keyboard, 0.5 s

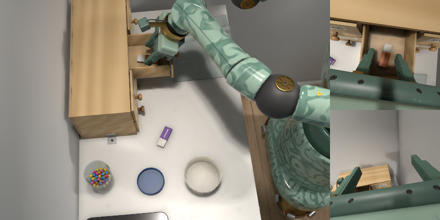R 4 699 794, -98 21 1, -1 -6 100, 110. L -82 977 604, -52 86 1, 3 1 100, 46. Camera 1119, -4 91 40, 100 4 0

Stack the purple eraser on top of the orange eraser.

L> d45 r41 s75 k1 q18 j3
